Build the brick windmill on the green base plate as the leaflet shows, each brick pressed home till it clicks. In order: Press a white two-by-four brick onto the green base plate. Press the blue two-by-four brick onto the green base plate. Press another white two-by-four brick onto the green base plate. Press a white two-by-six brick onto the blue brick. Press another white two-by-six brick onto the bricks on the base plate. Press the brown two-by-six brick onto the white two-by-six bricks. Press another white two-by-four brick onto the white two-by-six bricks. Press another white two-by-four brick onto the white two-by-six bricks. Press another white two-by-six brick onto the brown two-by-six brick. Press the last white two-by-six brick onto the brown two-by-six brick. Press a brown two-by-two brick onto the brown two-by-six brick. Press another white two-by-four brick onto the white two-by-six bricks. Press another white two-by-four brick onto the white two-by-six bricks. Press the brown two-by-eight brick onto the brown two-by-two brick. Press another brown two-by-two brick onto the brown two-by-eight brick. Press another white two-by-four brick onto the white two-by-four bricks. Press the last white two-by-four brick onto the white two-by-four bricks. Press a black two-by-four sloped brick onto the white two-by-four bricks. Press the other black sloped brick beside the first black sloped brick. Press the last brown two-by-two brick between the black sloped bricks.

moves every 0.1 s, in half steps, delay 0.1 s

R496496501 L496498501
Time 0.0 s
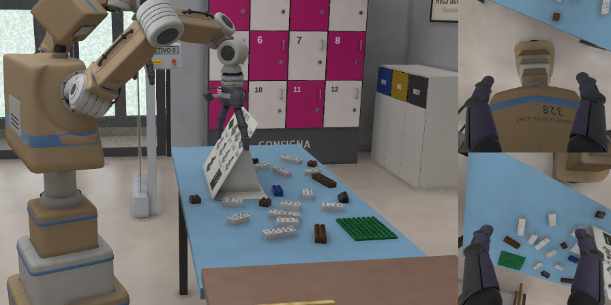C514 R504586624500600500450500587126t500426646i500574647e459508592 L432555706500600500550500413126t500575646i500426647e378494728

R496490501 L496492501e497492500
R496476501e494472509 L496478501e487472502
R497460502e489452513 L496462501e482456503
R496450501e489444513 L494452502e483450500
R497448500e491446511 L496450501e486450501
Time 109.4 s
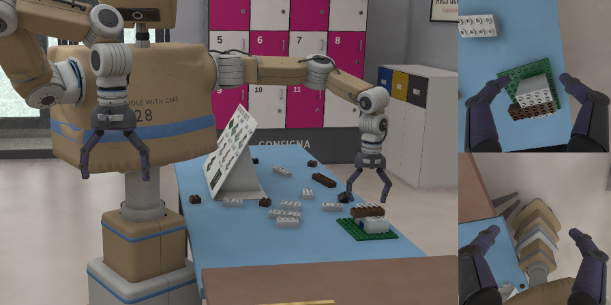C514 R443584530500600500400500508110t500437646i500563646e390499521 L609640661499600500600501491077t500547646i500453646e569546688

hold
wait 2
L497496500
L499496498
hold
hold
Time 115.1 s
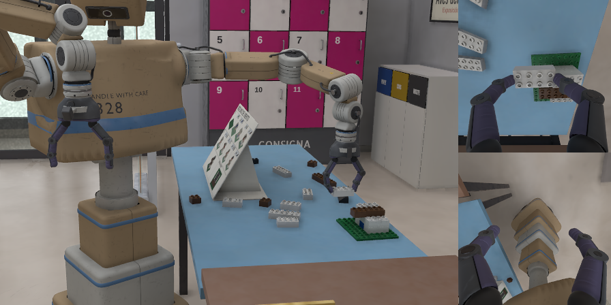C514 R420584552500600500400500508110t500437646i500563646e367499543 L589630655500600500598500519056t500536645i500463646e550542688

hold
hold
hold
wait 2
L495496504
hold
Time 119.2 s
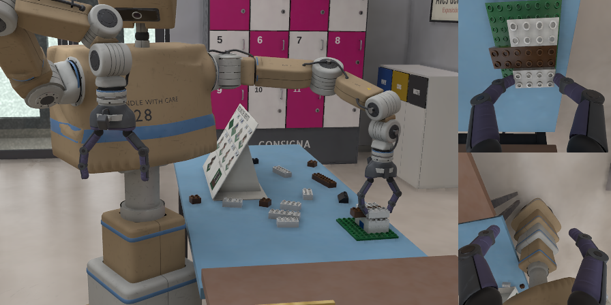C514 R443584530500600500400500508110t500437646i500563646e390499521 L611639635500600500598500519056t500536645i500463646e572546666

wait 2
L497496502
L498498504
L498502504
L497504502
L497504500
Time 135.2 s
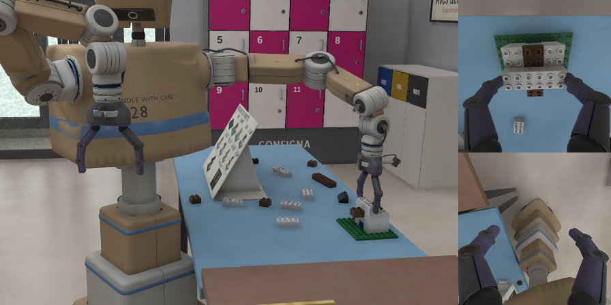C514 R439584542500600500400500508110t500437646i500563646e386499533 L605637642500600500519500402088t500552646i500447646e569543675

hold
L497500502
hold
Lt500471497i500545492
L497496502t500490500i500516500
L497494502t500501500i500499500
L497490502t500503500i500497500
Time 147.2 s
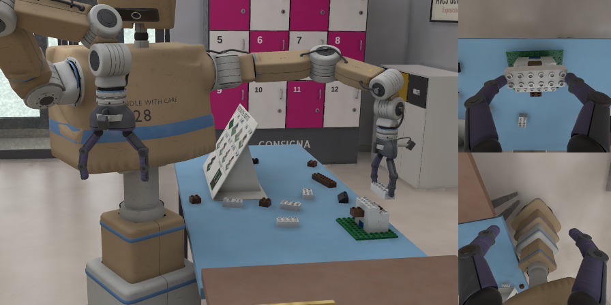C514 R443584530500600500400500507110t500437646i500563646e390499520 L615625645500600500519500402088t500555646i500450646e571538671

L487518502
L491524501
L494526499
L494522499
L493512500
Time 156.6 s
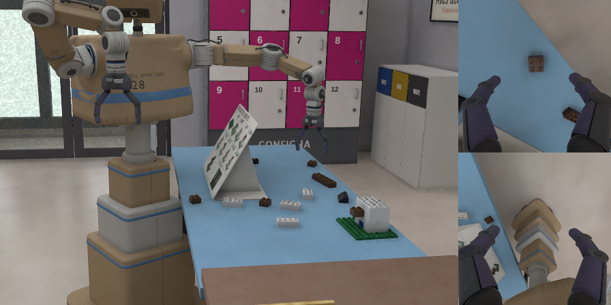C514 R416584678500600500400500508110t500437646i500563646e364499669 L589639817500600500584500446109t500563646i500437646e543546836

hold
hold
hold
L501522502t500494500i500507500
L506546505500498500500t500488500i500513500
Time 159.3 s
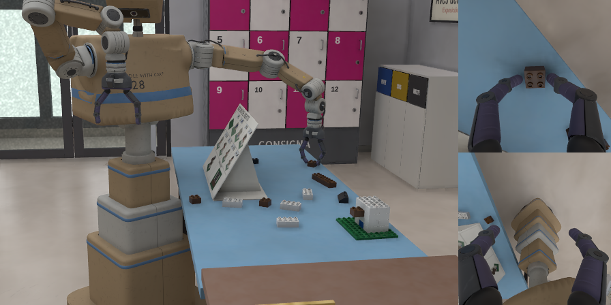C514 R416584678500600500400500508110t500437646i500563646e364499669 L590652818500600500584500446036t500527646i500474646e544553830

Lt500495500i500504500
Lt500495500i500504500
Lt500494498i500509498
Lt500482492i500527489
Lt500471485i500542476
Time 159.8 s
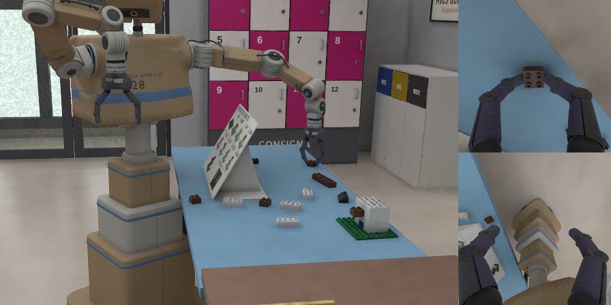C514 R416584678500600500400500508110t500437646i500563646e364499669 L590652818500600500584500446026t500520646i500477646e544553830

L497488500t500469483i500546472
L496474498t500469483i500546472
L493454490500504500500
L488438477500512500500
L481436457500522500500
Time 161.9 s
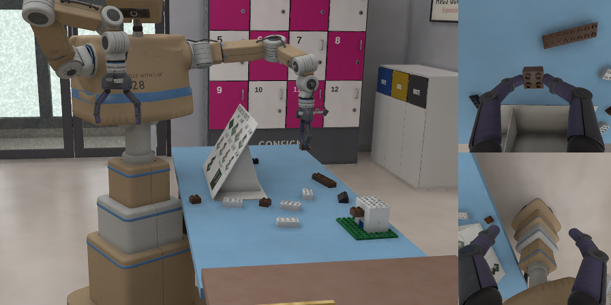C514 R416584678500600500400500508110t500437646i500563646e364499669 L575625777500600500518500402024t500519645i500478646e546536818

B511493500
B516491500
B520489500
B524487500
B527485500
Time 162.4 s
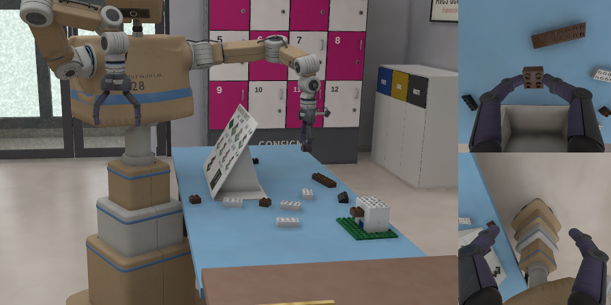C514 R418584668500600500400500508110t500437646i500563646e365499658 L577625767500600500518500402024t500519645i500478646e548536806

B530483500
B534481500
B536480501
B539478501
B541477500
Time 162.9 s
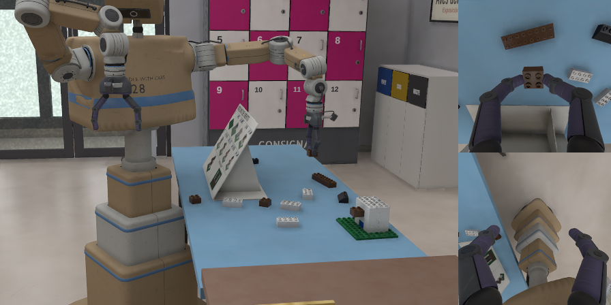C514 R421584648500600500400500508110t500437646i500563646e369499637 L580625748500600500519500402024t500519645i500478646e551536786

B544476500
Lt500470485i500546471 B544476500
B546474500
B547473500
B548473500
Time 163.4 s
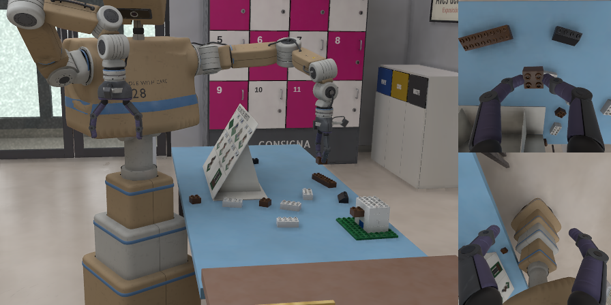C514 R425584624500600500400500508110t500437646i500563646e373499615 L584625723500600500519500402024t500519645i500478646e555536764

B548474500
B547474500
B548473500
B546474501
B546475501
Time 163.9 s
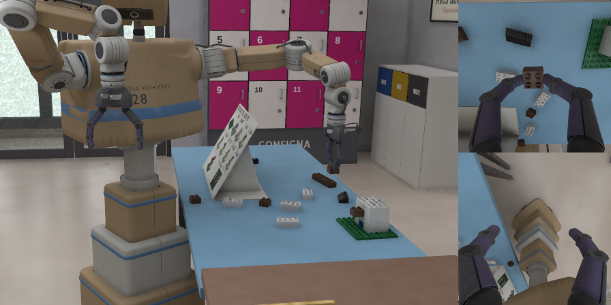C514 R431584592500600500400500508110t500437646i500563646e379499580 L590625691500600500519500402024t500519645i500478646e561536729

B543476500
B542476500
B539478500
B537480500
B535481500
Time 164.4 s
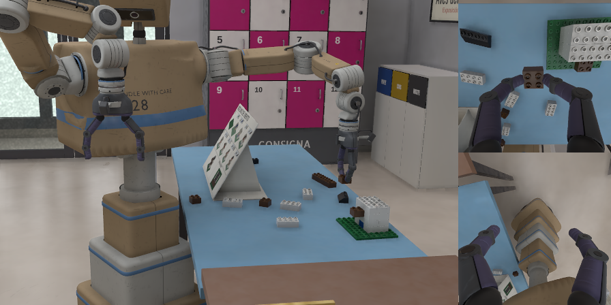C514 R435584566500600500400500508110t500437646i500563646e383499555 L594625666500600500519500402024t500519645i500478646e565536705

B531482500
B528484500
B524487500
B521489500
B516491500
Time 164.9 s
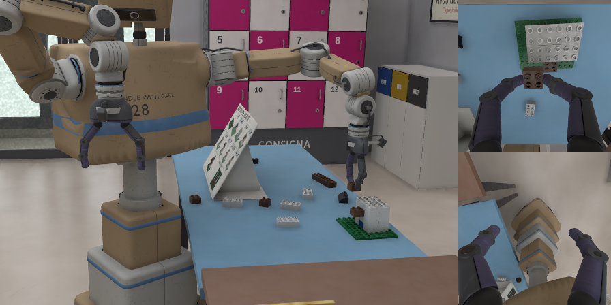C514 R438584550500600500400500508110t500437646i500563646e385499541 L597624649500600500519500402024t500519645i500478646e568536691

B512493500
B509495500
B505497500
hold
hold
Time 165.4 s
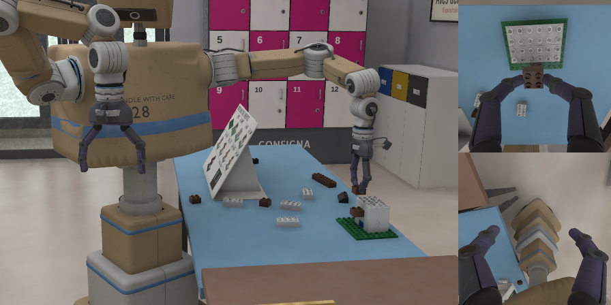C514 R439584543500600500400500508110t500437646i500563646e386499534 L598625642500600500519500402024t500519645i500478646e569536684

hold
hold
hold
L493514493503500500500
L490532490506500501500
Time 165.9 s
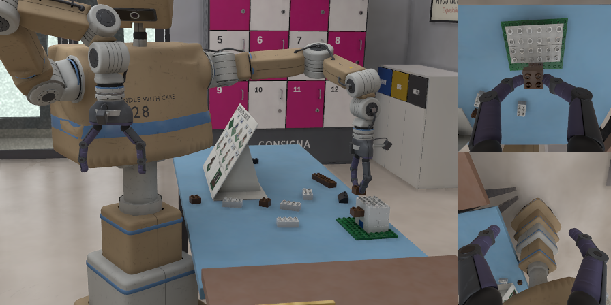C514 R439584543500600500400500508110t500437646i500563646e387499534 L598625642500600500519500402024t500519645i500478646e569537682

L491536491
L496530498
L498520501
L500512503
hold
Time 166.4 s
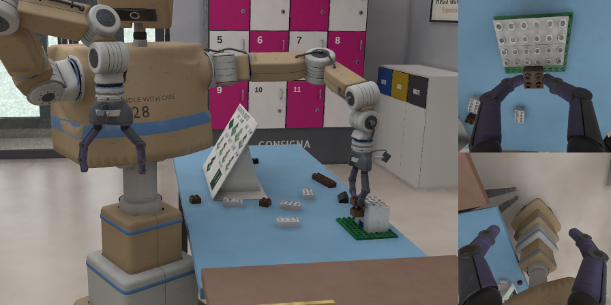C514 R439584543500600500400500508110t500437646i500563646e387499534 L597634641500600503519503402024t500519645i500478646e569541679

L498500501
hold
hold
hold
L498498501
hold
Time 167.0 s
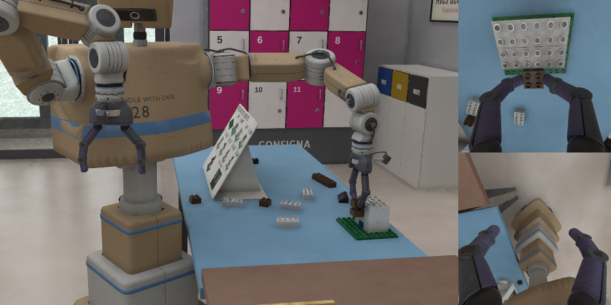C514 R439584543500600500400500508110t500437646i500563646e387499534 L598635641500600503519503402024t500519645i500478646e569541679

L498500501500498500500
L498502501
L498506501
L498508501t500471485i500547470
L496512501
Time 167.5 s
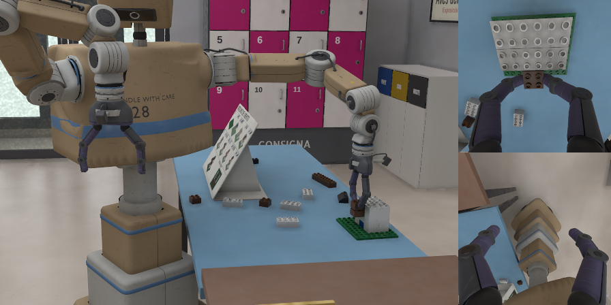C514 R439584543500600500400500508110t500437646i500563646e387499534 L598636641500600503520503402024t500519645i500478646e569542678

L496516501
L498520501
L498524501t500469484i500545474
L497526502
L497522502
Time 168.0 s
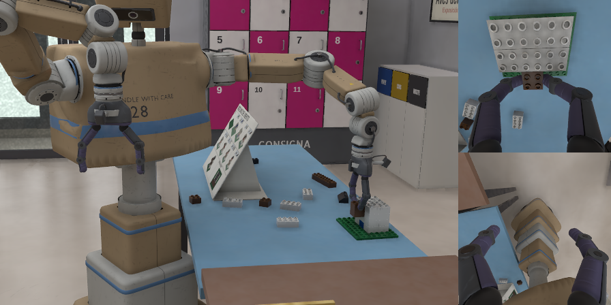C514 R439584543500600500400500508110t500437646i500563646e387499534 L598638641500600502520502402024t500518644i500477645e569543677

L498508504
L498498504
L498496504
hold
L497498502
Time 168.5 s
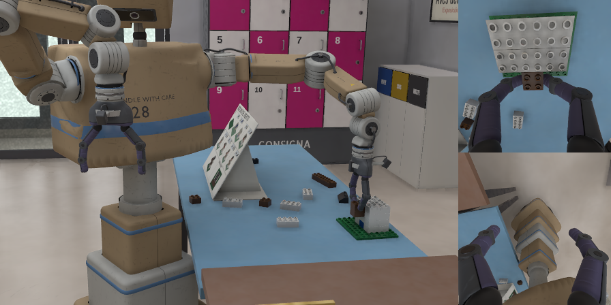C514 R439584543500600500400500508110t500437646i500563646e387499534 L598637641500600503520503402024t500518644i500477645e569543678

hold
Lt500476489i500537483
L497496502t500492497i500514496
L497492502t500501500i500499500
L497490500t500503500i500497500
L497488500t500504500i500495500
L497486500t500519500i500483500
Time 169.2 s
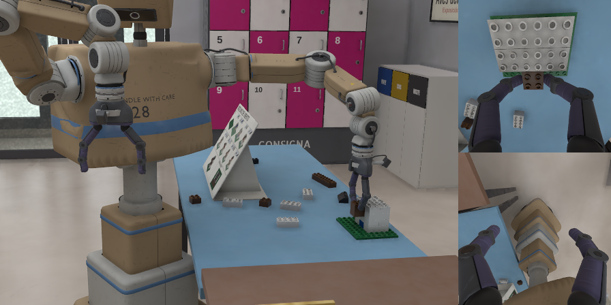C514 R439584543500600500400500508110t500437646i500563646e387499534 L598637641500600503520503402030t500521645i500474646e569542678

L496486501t500525501i500477500
L497486502497500500500i500483500
L495484504494502499500
L487464509496510498500i500498500
L475448520499520498500
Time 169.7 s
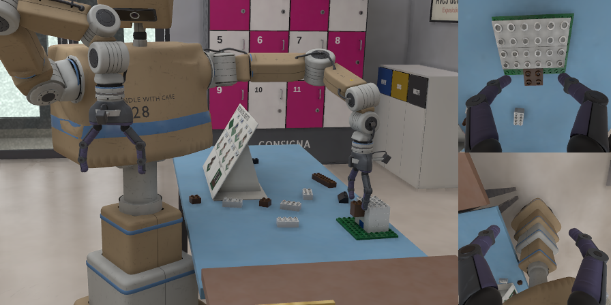C514 R439584543500600500400500508110t500437646i500563646e387499534 L598634642500600500519501402075t500546646i500454646e569541681

L460474534500534500500
L449516545501544502500
L452544542501548502500
L460550537501546502500
L472538523500534500500
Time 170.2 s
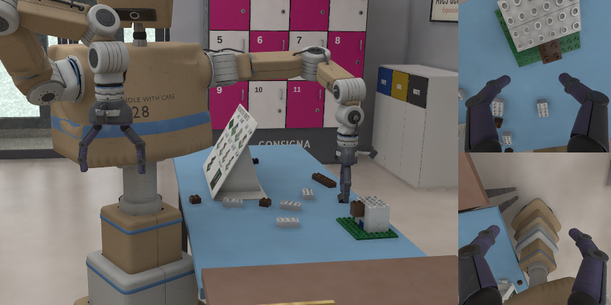C514 R439584543500600500400500508110t500437646i500563646e387499534 L587635651500600500482500402076t500547646i500454646e567541696

L481524514500522500500
L490510507
hold
L497496500498500501500
hold
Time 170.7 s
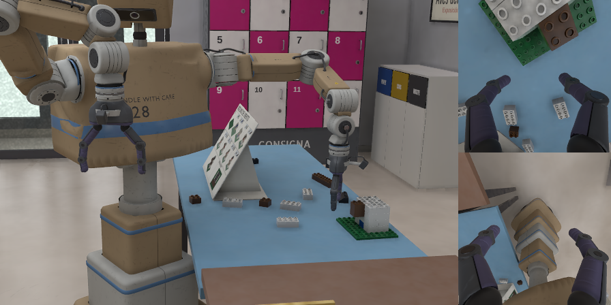C514 R439584543500600500400500508110t500437646i500563646e387499534 L584640654500600500469500405076t500547646i500454646e567543697

hold
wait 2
L500496500
L500498500
hold
hold
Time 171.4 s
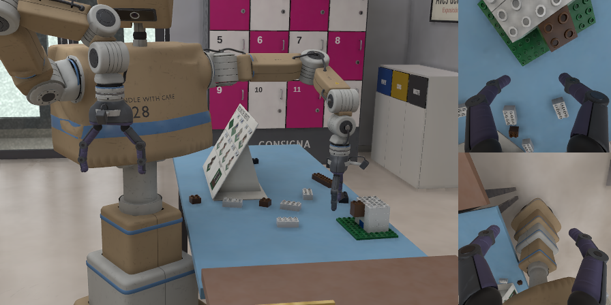C514 R439584543500600500400500508110t500437646i500563646e387499534 L584640654500600500468500405076t500547646i500454646e567543697

L497496500
hold
B498502505
B491506518
B481512535
B472517550
B467520559
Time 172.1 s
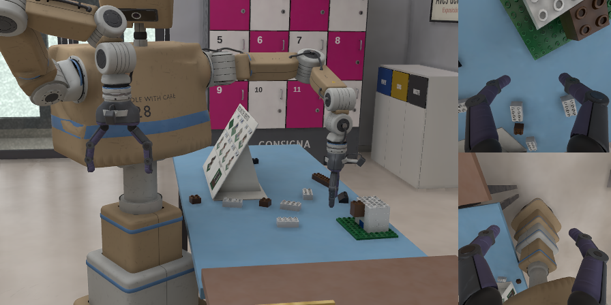C514 R446584549500600500400500501110t500437646i500563646e396499539 L582640670500600500476500403076t500547646i500454646e560543719

B468520559
B471518554
B479513540
B488508522
hold
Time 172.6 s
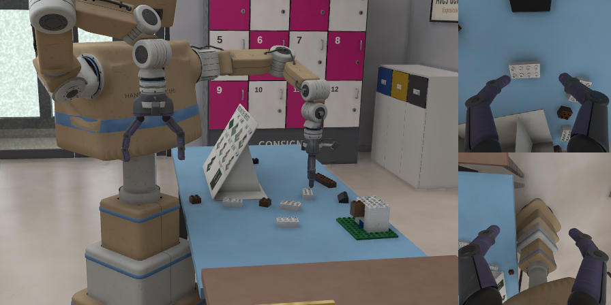C514 R459584570500600500402500483110t500437646i500563646e410499547 L572640713500600499493499400076t500547646i500453646e545543750

hold
hold
hold
hold
hold
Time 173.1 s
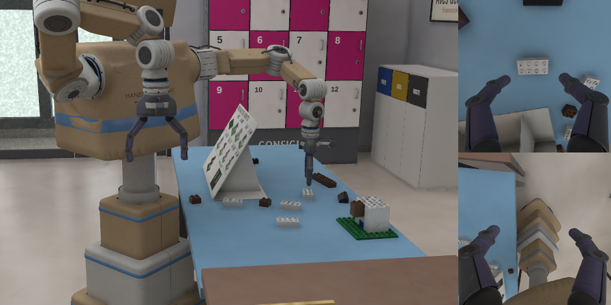C514 R460584570500600500402500482110t500437646i500563646e411499548 L571640715500600500494500400076t500547646i500453646e543543753

hold
L497500500
L498520501
L500542503
L500546503
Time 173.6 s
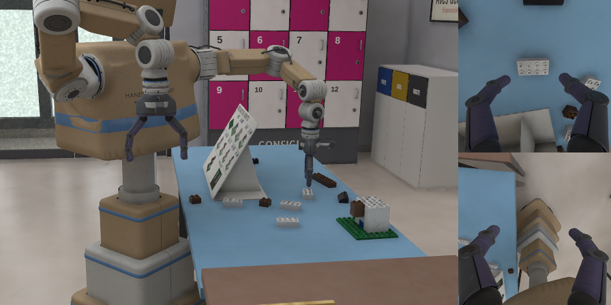C514 R460584571500600500402500482110t500437646i500563646e411499548 L571642715500600500494500400076t500547646i500453646e543544752

L498540501
L497526500
L497512500
hold
hold
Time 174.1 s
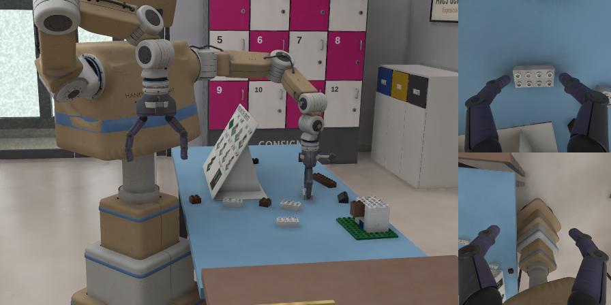C514 R460584571500600500402500482110t500437646i500563646e411499548 L571652716499600500494500400076t500547646i500453646e545548749

hold
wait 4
Lt500495500i500505500
hold
Lt500495500i500505500
Lt500495500i500505500
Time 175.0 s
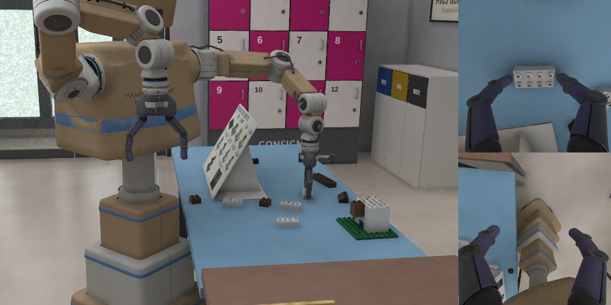C514 R460584571500600500402500482110t500437646i500563646e411499548 L571652716500600500494500400068t500543646i500457646e545548749

Lt500495500i500505500
Lt500495500i500505500
Lt500499500i500501500
Lt500488498i500519497
Lt500474494i500538489
Lt500464488i500551479
L496494501i500549479
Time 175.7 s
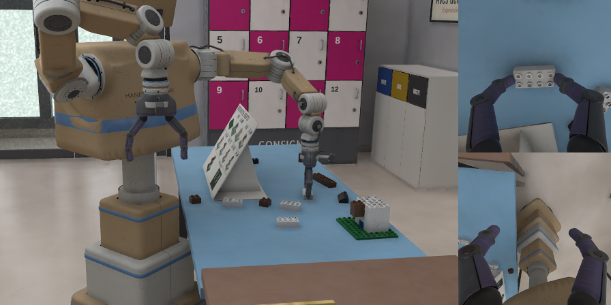C514 R460584571500600500402500482110t500437646i500563646e411499548 L571652716500600500494500400057t500537646i500463646e545548749

L496490501t500463487i500551478
L498482501
L500474500
L500470500502496499500
L504468499502486499500
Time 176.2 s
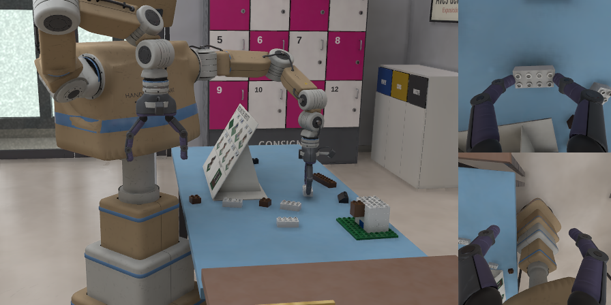C514 R460584571500600500402500482110t500437646i500563646e411499548 L571648716500600500495500400056t500536646i500463646e544547750

L507466500500474500500
L510468500500460500500
L513470501500448500500
L514470499500444500500
L517472500500442500500
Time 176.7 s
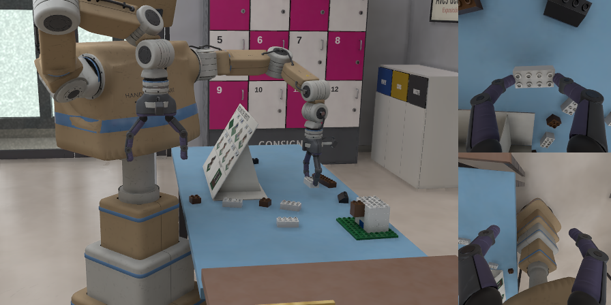C514 R460584571500600500402500482110t500437646i500563646e411499548 L575640716500600500534500406056t500536646i500463646e544544752

L519474499500440500500
L520476500500440500500
Re504500502 L521476502500442500500e507490483
L521478502502442499500
L522478499502442499500
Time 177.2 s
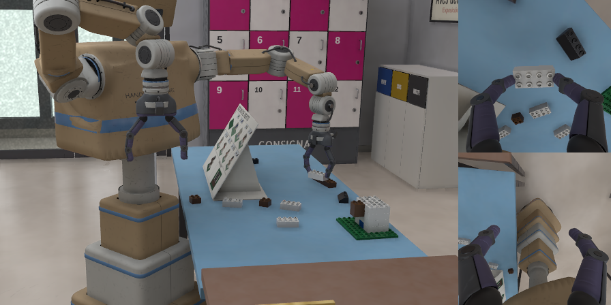C514 R460584571500600500402500482110t500437646i500563646e411499548 L581634716500600500579500438056t500536646i500463646e545542749

L523478498500440500500
L523480501500442500500
L523480501500442500500e511490477
L523480501502440499500e510486473
L523478501502440499500
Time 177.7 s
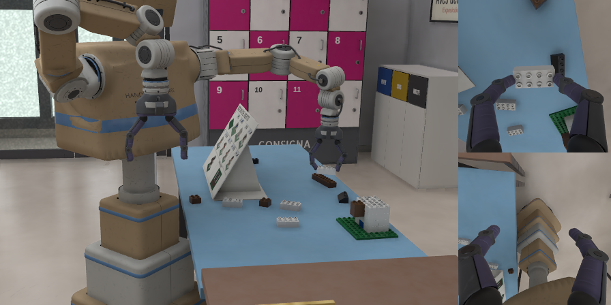C514 R460584571500600500402500482110t500437646i500563646e411499548 L589629716500600500599500489056t500536646i500463646e547540744

L523478501500440500500
L523480501500444500500e510490470
L518484501502450499500e509490471
L516484501502460499500
L510488500500472500500
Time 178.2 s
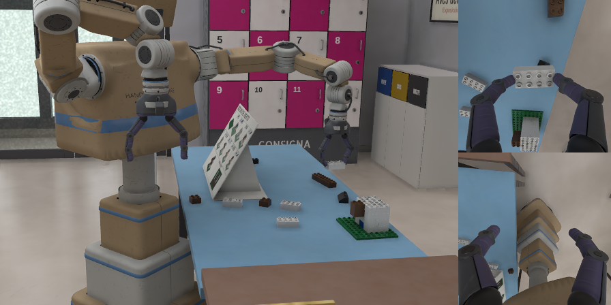C514 R460584571500600500402500482110t500437646i500563646e411499548 L595625717500600500592500538056t500536646i500463646e549538738

L504492499500484500500
hold
hold
hold
hold
B501500499
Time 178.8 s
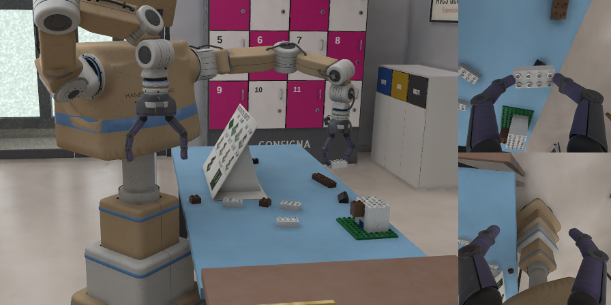C514 R460584571500600500402500482110t500437646i500563646e411499548 L596624717500600500590500545056t500536646i500463646e549539737

B506496490
B514490473
B523484456
B530479444
B532477442
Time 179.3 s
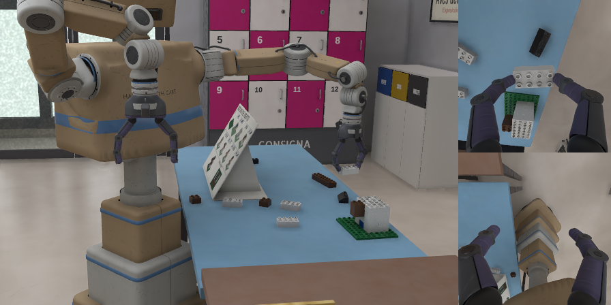C514 R453584560500600500400500491110t500437646i500563646e405499543 L603624692500600500593500536056t500536646i500463646e557539721

B530478444
B524483455
B516489470
B506496488
hold
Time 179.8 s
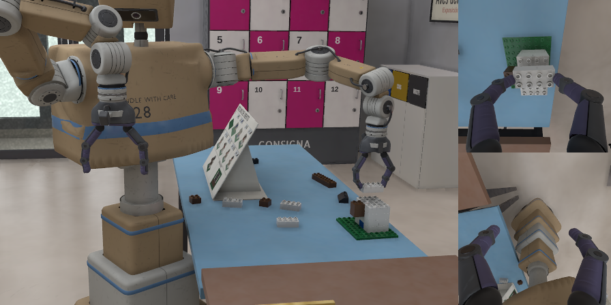C514 R440584542500600500400500507110t500437646i500563646e388499534 L609624649500600501598500520056t500536646i500463646e569538683

hold
hold
hold
hold
hold
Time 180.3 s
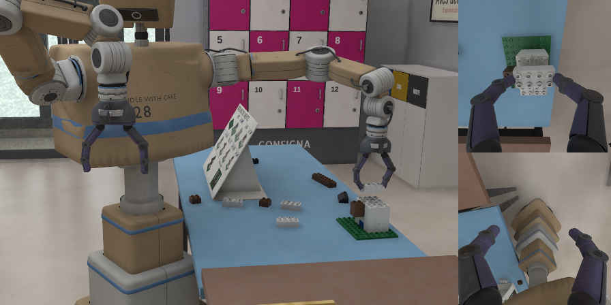C514 R441584543500600500400500507110t500437646i500563646e388499534 L610625649500600501598500520056t500536646i500463646e570539681

hold
L495506496
L493514490499502498500
L493518493
L494514499
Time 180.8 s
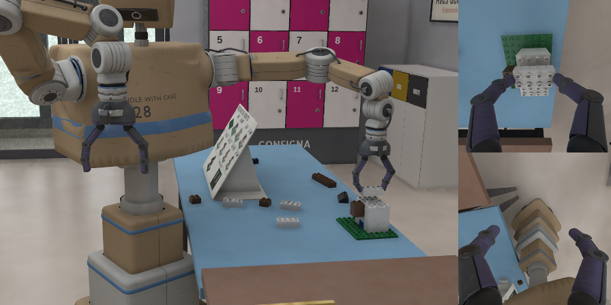C514 R441584543500600500400500507110t500437646i500563646e388499534 L609628648500600500598500519056t500536646i500463646e570540681

L496508501
hold
hold
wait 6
L497498500
L497500500
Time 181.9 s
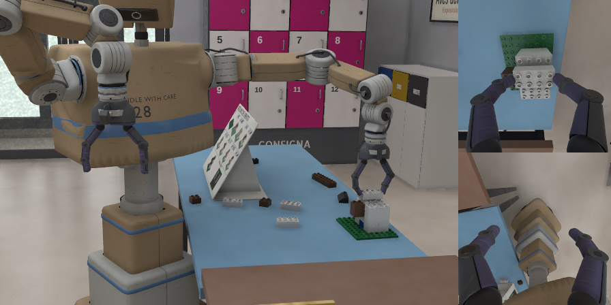C514 R441584543500600500400500507110t500437646i500563646e388499534 L609629648500600500598500519056t500536646i500463646e570541681

L497502500502498499500
L497502500
L497504500500500500500
L496506501
L496512501
